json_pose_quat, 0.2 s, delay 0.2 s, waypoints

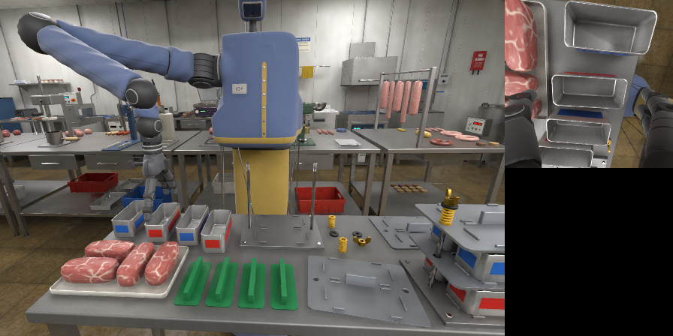R 528 -272 108, 0 -1 -100, -99 -12 0, 152, tips 0 -101 171, 15 99 173, -15 99 173. Base. Camera 1257 167 485, -94 -15 -31, -15 99 -2
{"arm": {"position": [0.528, -0.272, 0.108], "rotation": [0.002, 0.749, -0.662, 0.002], "gripper": 0.152, "thumb": [0.000, -0.101, 0.171], "index": [0.015, 0.099, 0.173], "middle": [-0.015, 0.099, 0.173]}, "base": [0.000, 0.000, 0.000]}

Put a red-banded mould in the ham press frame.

{"arm": {"position": [0.528, -0.273, 0.095], "rotation": [0.001, 0.749, -0.662, 0.003], "thumb": [0.000, -0.102, 0.171], "index": [0.015, 0.100, 0.172], "middle": [-0.015, 0.100, 0.172]}}
